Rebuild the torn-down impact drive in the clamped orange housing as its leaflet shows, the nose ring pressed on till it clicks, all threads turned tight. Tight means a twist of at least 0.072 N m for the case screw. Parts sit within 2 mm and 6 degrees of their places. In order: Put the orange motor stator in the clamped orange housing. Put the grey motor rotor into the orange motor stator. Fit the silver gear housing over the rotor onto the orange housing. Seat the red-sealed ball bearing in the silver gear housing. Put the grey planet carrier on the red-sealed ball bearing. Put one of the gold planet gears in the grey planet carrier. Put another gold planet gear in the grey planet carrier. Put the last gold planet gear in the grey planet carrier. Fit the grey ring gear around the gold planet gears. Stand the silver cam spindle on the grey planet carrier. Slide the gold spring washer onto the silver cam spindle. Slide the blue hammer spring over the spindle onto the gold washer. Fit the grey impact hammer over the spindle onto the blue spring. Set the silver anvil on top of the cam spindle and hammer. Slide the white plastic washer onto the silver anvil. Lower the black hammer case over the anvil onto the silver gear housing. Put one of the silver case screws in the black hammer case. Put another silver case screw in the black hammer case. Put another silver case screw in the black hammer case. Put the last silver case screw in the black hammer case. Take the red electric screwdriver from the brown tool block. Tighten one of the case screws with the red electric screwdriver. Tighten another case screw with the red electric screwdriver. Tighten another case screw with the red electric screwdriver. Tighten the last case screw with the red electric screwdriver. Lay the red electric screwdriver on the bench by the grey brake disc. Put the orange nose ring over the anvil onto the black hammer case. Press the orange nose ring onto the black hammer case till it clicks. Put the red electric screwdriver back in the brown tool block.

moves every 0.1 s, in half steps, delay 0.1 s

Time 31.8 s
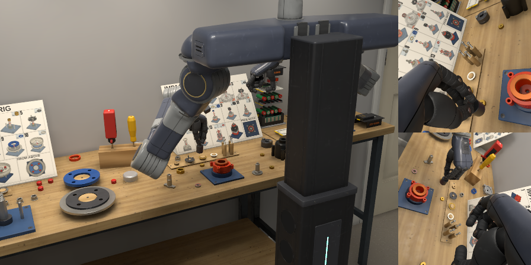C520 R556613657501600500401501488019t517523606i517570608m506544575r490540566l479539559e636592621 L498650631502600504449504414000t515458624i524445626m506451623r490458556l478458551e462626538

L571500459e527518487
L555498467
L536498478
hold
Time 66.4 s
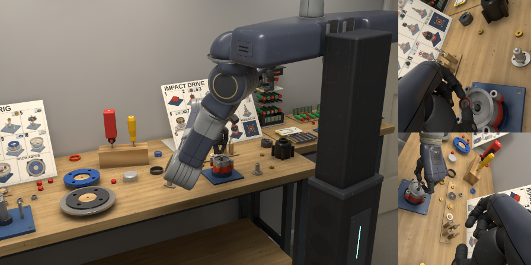C520 R555613658500600499401500489016t517525606i517568608m506544574r490540566l479539560e652561635 L515658624500600500457500410007t518469607i518438608m506456564r490458557l478458552e485630529

hold
L502508499493500499500
L502516499488500500500
L502516499488500500500
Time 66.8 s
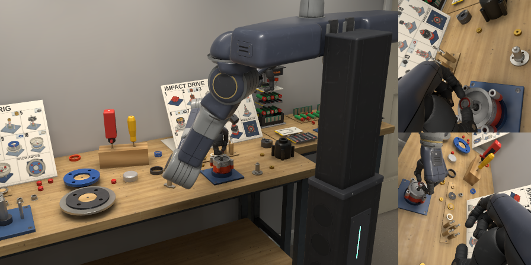C520 R555613658500600499401500489016t517525606i517568608m506544574r490540566l479539560e652561635 L515660624500600497457497410007t518469607i518438608m506456564r490458557l478458552e484629530

L501516497493500499500
L501516497
L501516497
hold
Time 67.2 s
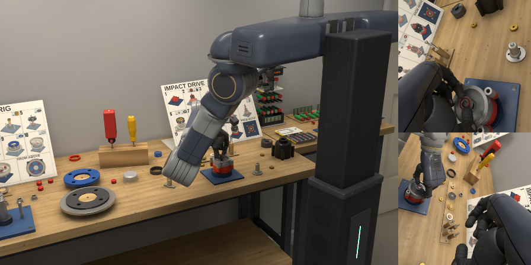C520 R555613658500600499401500489016t517525606i517568608m506544574r490540566l479539560e652561635 L516664624501600492457493410007t518469607i518438608m506456564r490458557l478458552e484629532

L498502496t499497498r500499500
hold
hold
Lt500498499i501504498
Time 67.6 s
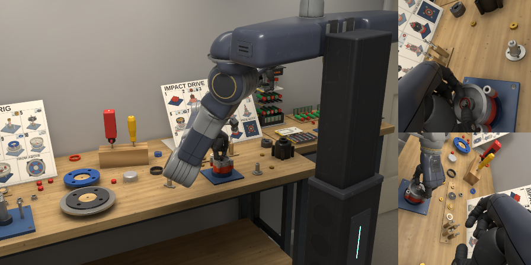C520 R555613658500600499401500489016t517525606i517568608m506544574r490540566l479539560e652561635 L515665623501600492457493410007t517469607i518438608m506456564r490458557l478458552e484629532

Lt500499500i500501500
Lt500501500i500499500
Lt500502500i500498500
Lt500504500i500496500
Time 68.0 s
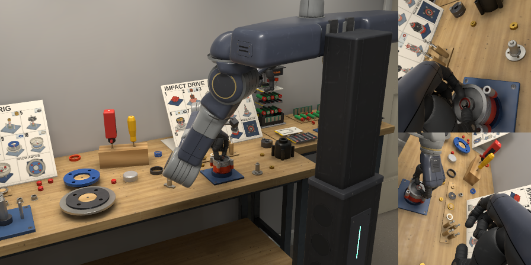C520 R555613658500600499401500489016t517525606i517568608m506544574r490540566l479539560e652561635 L515665623501600492457493410008t517470607i518438608m506456564r490457557l478458552e484629532

Lt500504500i499495500m500501503r500500502l500501502
Lm500501506l500500503
Lm500500506r500503504l500502504
Lm500500506r500501503l500500503
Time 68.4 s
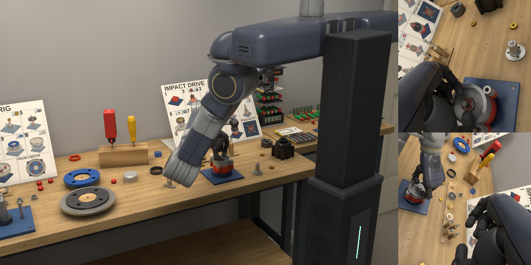C520 R555613658500600499401500489016t517525606i517568608m506544574r490540566l479539560e652561635 L515665623501600492457493410014t517474607i517433608m506457569r490458559l478459554e484629532

Ll500500502
L499498498r500500502l501500502
Lm500500501r500500502
L501498497r500500502
L501498497r500500502l500500501
hold
Lt500495500i501505500r500501502l500501502
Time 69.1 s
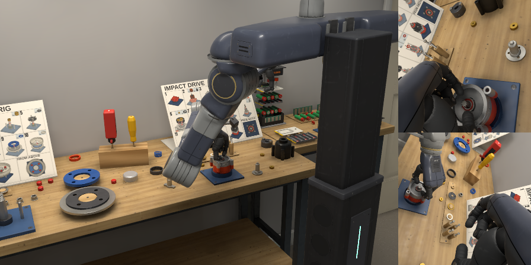C520 R555613658500600499401500489016t517525606i517568608m506544574r490540566l479539560e652561635 L516664624501600492457493410015t517474607i517432608m506457574r490459565l478460558e484629532

L498498496l501501501
L500496496i501505500
L500496496t500498500i500504500
L499498494
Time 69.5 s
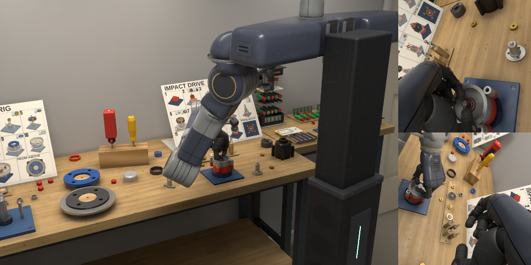C520 R555613658500600499401500489016t517525606i517568608m506544574r490540566l479539560e652561635 L516664623501600492457493410007t517470607i518437608m506457574r490460566l479461560e484629532

Lt500498500
L501502497t500500499i500503499
L501504497t501494496i502508496m500500498r500499498l500500498
L501508497t500499499i500502499m500500501r500499500l500500499
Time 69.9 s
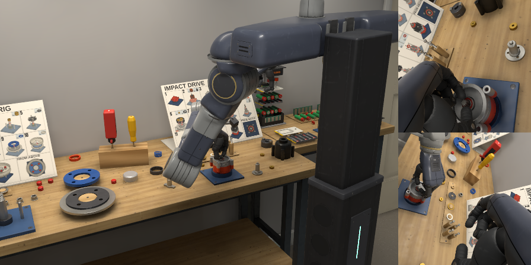C520 R555613658500600499401500489016t517525606i517568608m506544574r490540566l479539560e652561635 L515664623501600492457493410004t517468606i518441608m506457574r490460566l479461559e484629531

L499512498t500500501i499497501m500500501r500500501l500500501
L498514496i499495502l500500501
L500516496i499495502
L498520496i499494502
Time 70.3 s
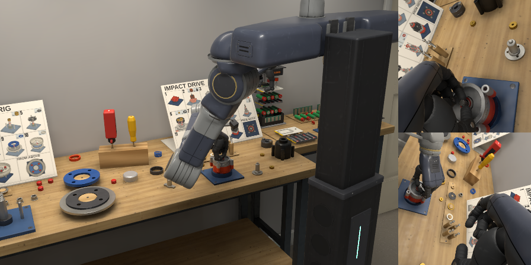C520 R555613658500600500401500489016t517525606i517568608m506544574r490540566l479539560e652561635 L516666623501600493457494410002t518467606i519443606m506457574r490460566l479461560e485630531

Li499494503
hold
L499514498i498493505
L501508497
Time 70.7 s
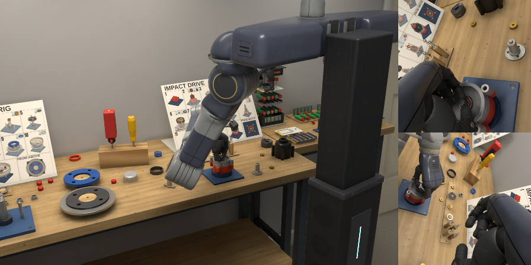C520 R555613657500600500401500489016t517525606i517568608m506544574r490540566l479539560e652561635 L515666623501600495457496410002t518466606i519442605m506457574r490460566l478461559e485630530

L501502497i498492505
L499498498
L499494498i499493504
L501490497i499495503
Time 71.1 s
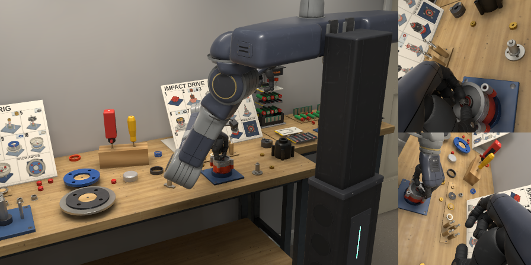C520 R555613658500600499401500489016t517525606i517568608m506544574r490540566l479539560e652561635 L515665623501600493457494410004t518467606i518438609m506457574r490460566l478461559e485630531

L501492497498500501500
Li500502499
Li501505497
Li501505497
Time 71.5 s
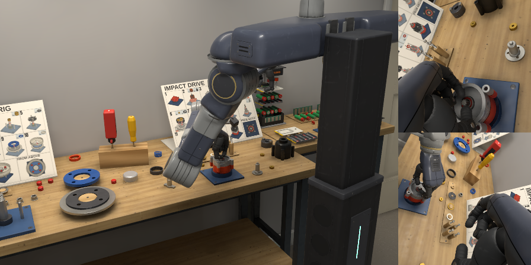C520 R555613658500600499401500489016t517525606i517568608m506544574r490540566l479539560e652561635 L516664623500600492457493410006t518467606i517435610m506457574r490460566l478461559e484629532

L498496496i501502498
L499488498e489492504
L499478498
L497464499
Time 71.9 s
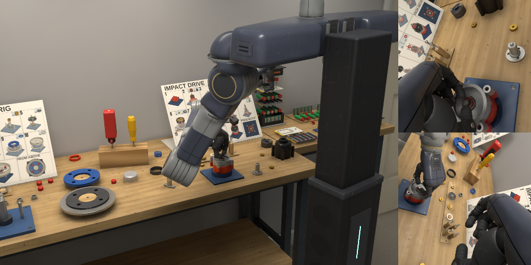C520 R555613658500600499401500489016t517525606i517568608m506544574r490540566l479539560e652561635 L515662623500600492457493410004t518467606i518438608m506457574r490460566l478461559e483629532

L490458508
L469480526503498501500
L447508545504496500500
L437522555504494500500
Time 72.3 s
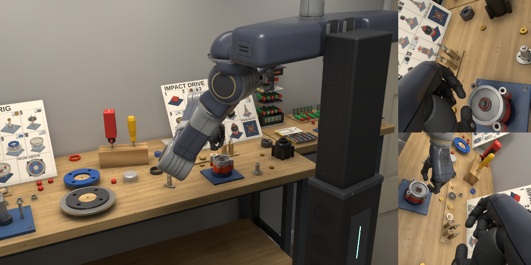C520 R555613658500600499401500489016t517525606i517568608m506544574r490540566l479539560e652561635 L511657628500600493458494409004t518467606i518438608m506457574r490460566l478461559e480626536

L436526558504494500500
L438528557507494501500
L437528555507494501500
L440526553505494502500e489472538
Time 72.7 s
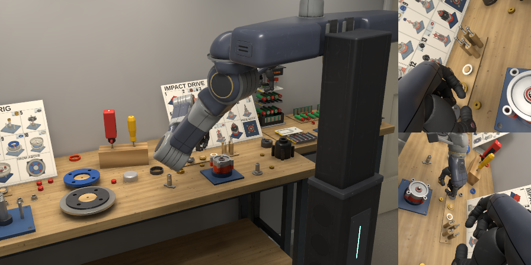C520 R555613658500600499401500489016t517525606i517568608m506544574r490540566l479539560e652561635 L497663641501600496462497407004t518467606i518438608m506457574r490460566l478461559e477621542

L445524549505496502500
L457522538505496502500
L471518523
L485508510
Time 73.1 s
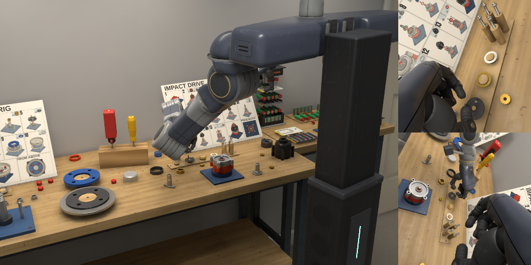C520 R555613658500600499401500489016t517525606i517568608m506544574r490540566l479539560e652561635 L485669652500600499465499406004t518467606i518438608m506457574r490460566l478461559e476616551

hold
hold
hold
hold
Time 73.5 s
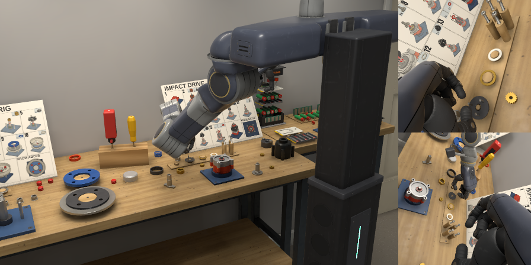C520 R555613658500600499401500489016t517525606i517568608m506544574r490540566l479539560e652561635 L485669653500600500465500406004t518467606i518438608m506457574r490460566l478461559e476615552

hold
L501506497t499509500i498491500
L503514496t498517501i497484500
L503518496t498514502i498486500
L501516497t498509500
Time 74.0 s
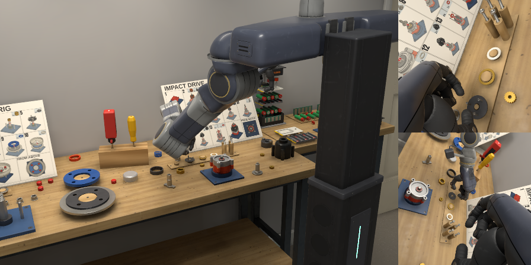C520 R555613658500600499401500489016t517525606i517568608m506544574r490540566l479539560e652561635 L485671652500600499465499406017t517475607i517430608m506457574r490460566l478461559e477616552

L501514497
L503514496t501501499
L501514497
L499512498t501500500
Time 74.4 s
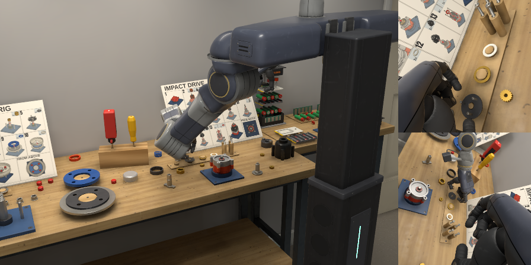C520 R555613658500600499401500489016t517525606i517568608m506544574r490540566l479539560e652561635 L485675652500600499465499406029t515484607i516422608m506457574r490460566l478461559e478616552

L501510497
L501510497
L501512497
L501510497
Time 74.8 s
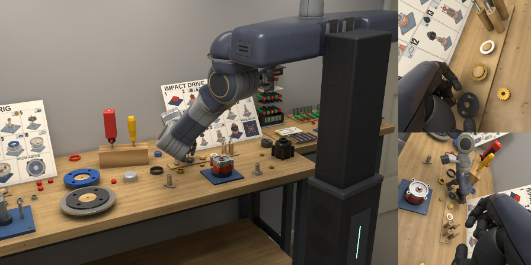C520 R555613658500600499401500489016t517525606i517568608m506544574r490540566l479539560e652561635 L485678653500600499465499406029t516484607i516422608m506457574r490460566l478461559e479617552

L500506496
hold
hold
Lt501495500i501505500
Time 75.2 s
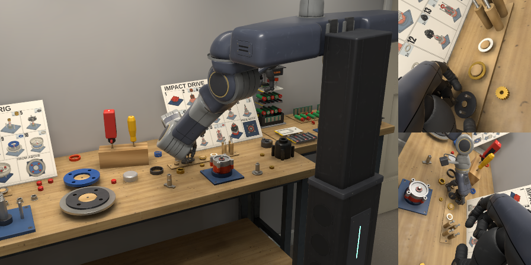C520 R555613658500600499401500489016t517525606i517568608m506544574r490540566l479539560e652561635 L486679652500600500465500406029t516484607i516422608m506457574r490460566l478461559e479617552

hold
Lt500495500i500505500
Li500505500
Lt500501500i501505500
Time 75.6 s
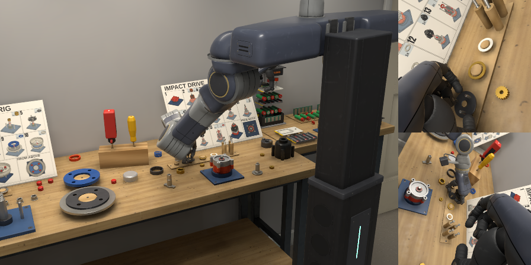C520 R555613658500600499401500489016t517525606i517568608m506544574r490540566l479539560e652561635 L485679652500600500465500406021t517479607i517428608m506457574r490460566l478461559e479617552

Lt500503499i500501499
Lt500500499i500502499m500500499r500500499
Lt500497499i501503499m500500497r500500497l501500497
Li501503499m500500497
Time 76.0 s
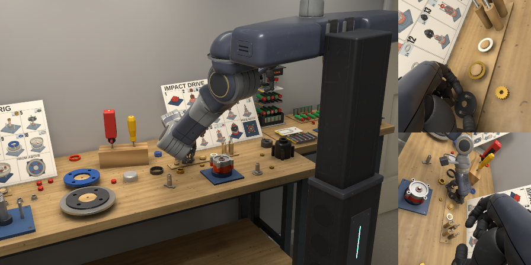C520 R555613658500600499401500489016t517525606i517568608m506544574r490540566l479539560e652561635 L486679652500600500465500406021t516480606i517430607m506457573r490460566l478461559e479617552

Lt500496499i500505499m500500497r500500497
L501498497i500505499m500500497r500500497l501500498
L501496497m500500497r500500497l500500498
L499496498m500500497r500500497l500500498
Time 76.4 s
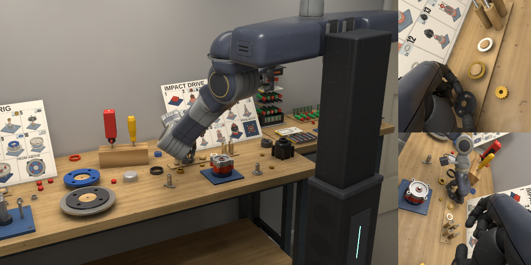C520 R555613658500600499401500489016t517525606i517568608m506544574r490540566l479539560e652561635 L486679652500600499465499406020t516478606i517430608m506457568r490460561l479461555e479617552

L499494498m500500497r500500497l500499498
L499492498
L499490498
L501484497m500499499r500499499l500499499
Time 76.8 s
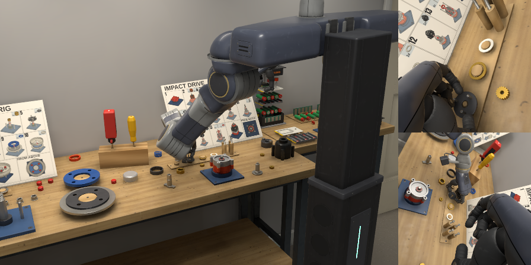C520 R555613658500600499401500489016t517525606i517568608m506544574r490540566l479539560e652561635 L485678652500600499465499406020t517478607i517430608m506457566r490460559l479460553e479617552

L501476497
L501462497
L501442497r499499499
L508430489e479490491
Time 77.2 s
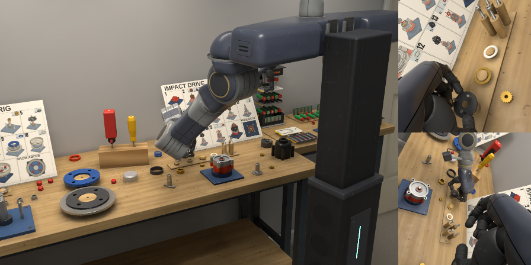C520 R555613658500600499401500489016t517525606i517568608m506544574r490540566l479539560e652561635 L486672652500600500465500406020t517478607i517430608m506456565r490459558l478459553e478617552

L524428473e479498479
L542446456e491512466
L558472443e506526458
L566490434e517534452
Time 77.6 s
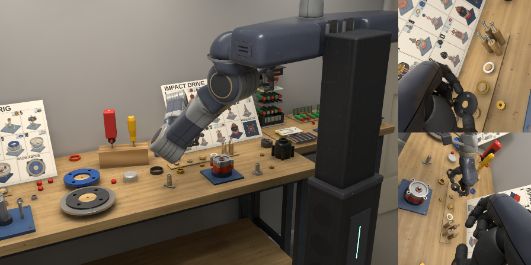C520 R555613658500600499401500489016t517525606i517568608m506544574r490540566l479539560e652561635 L492659646500600500465500406020t517478607i517430608m506456565r490458558l478459552e475617547

L568496433e523538451
L565500437e528536455
L562500438e530532459
L554498445e530526463
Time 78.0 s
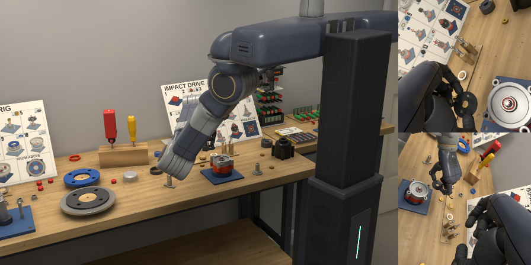C520 R555613658500600499401500489016t517525606i517568608m506544574r490540566l479539560e652561635 L509658630500600500465500406020t517478607i517430608m506456565r490458558l478459552e481627533

L544500455e526520472
L529500470
hold
hold
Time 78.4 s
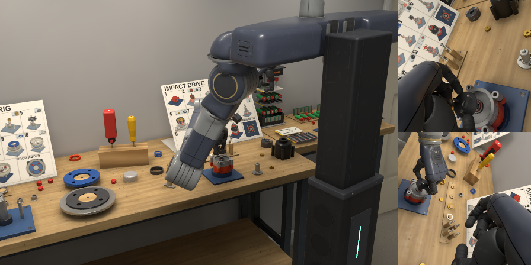C520 R555613658500600499401500489016t517525606i517568608m506544574r490540566l479539560e652561635 L515658624500600500465500406020t517478607i517430608m506456565r490458558l478459552e485630529

L499500498
hold
L501504497501500497500
L503512496501498493500
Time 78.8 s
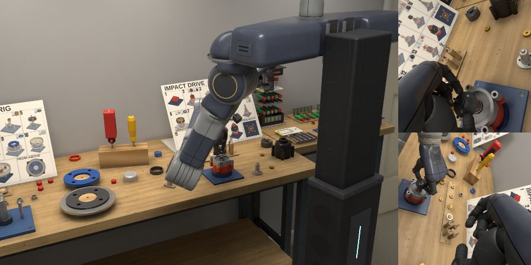C520 R555613658500600499401500489016t517525606i517568608m506544574r490540566l479539560e652561635 L515658624500600500465500406020t517478607i517430608m506456565r490458558l478459552e485630529

L503518496501496493500
L500520496501498493500
L500520496
L499516498
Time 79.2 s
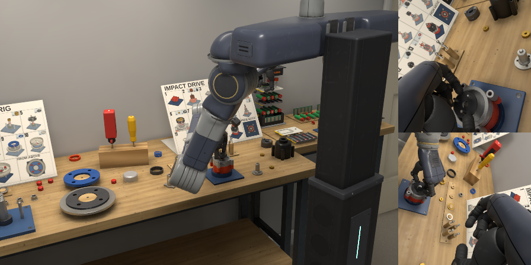C520 R555613658500600499401500489016t517525606i517568608m506544574r490540566l479539560e652561635 L516662624505600500467502406020t517478607i517430608m506456565r490458558l478459552e488632526

L499512498
hold
hold
hold
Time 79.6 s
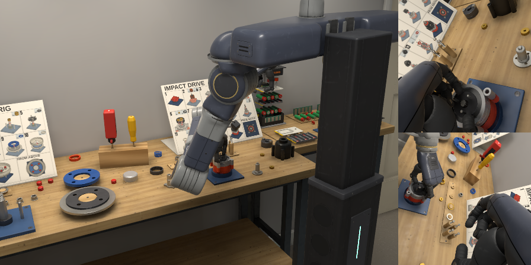C520 R555613658500600499401500489016t517525606i517568608m506544574r490540566l479539560e652561635 L516665624505600500467502406020t517478607i517430608m506456565r490458558l478459552e489632526

hold
R501524502500490500500 Lt500498499i501504499
R503552505500482500500 Lt500499500i500501500
R505572509500476500500 Lt500501500i500499500
R504584511502470499500e474552514 Lt500503500i500498500
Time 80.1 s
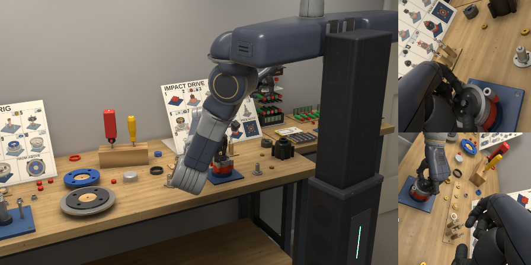C520 R555620659500600499402500480016t517525606i517568608m506544574r490540566l479539560e651566636 L516665624505600500467502406020t517478607i517430608m506456565r490458558l478459552e489632526

R504590511502468499500e469550515 L499498498t499504500i500496500
R504590511500468500500e466554512 L499494498i499496500m500501504r500500502l500501502
R506590511500468500500e461552512 L500492496t500501500m500500506r500500504l501502503
R506590511502468499500 L500488496m500500506r500501503l501503503
